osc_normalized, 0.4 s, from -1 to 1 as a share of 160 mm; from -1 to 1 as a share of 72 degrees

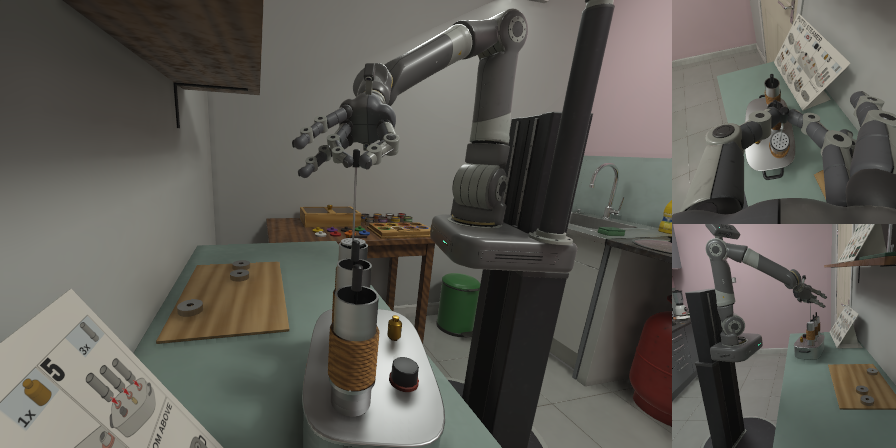R 425 350 403, 16 82 -54, 98 -19 0, 6, tips 0 -16 175, 30 95 176, 0 13 177, -30 95 176. Base. Camera 446 896 419, 2 -97 -24, -100 -3 4

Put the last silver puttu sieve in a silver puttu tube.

[0.001, 0.003, -0.103, 0.000, 0.000, 0.000, 1.00, 0.000, 0.000, 0.000, 0.000, 0.000, 0.000, 0.000, 0.000, 0.000, 0.000, 0.000, 0.000, 0.000, 0.000, 0.000]
